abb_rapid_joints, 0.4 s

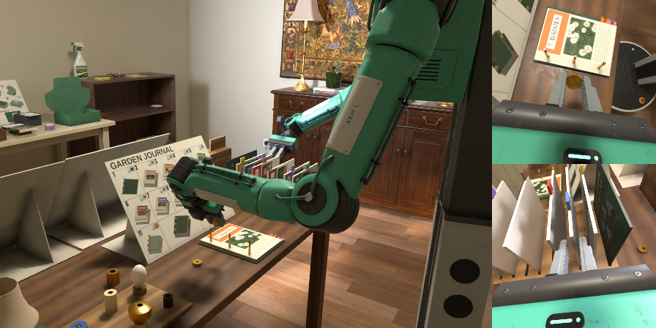R joints 12 53 -30 53 -48 76 -119, 485 -491 138, 24 85 -47, 96 -27 1, 17. L joints 16 20 -30 83 64 -80 97, 501 102 125, -14 -61 -78, -97 23 -1, 24. Torso joints 881. Base. Camera 131 1123 612, 26 -92 -29, -96 -28 3
T_ROB_R: MoveAbsJ [12.3,52.7,-30.4,52.7,-48.5,76.0,-119.4], vmax, fine, tool0;
T_ROB_R: g_MoveTo 17.2;
T_ROB_L: MoveAbsJ [16.0,20.5,-30.4,82.8,63.9,-80.3,97.3], vmax, fine, tool0;
T_ROB_L: g_MoveTo 23.9;
Set_torso [881.4];
Set_base [0.0,0.0,0.0];

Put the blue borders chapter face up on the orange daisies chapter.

T_ROB_R: MoveAbsJ [12.5,51.1,-31.0,53.4,-49.3,74.0,-118.9], vmax, fine, tool0;
T_ROB_L: MoveAbsJ [16.0,20.5,-30.4,82.9,63.9,-80.3,97.3], vmax, fine, tool0;
T_ROB_L: g_MoveTo 0.5;
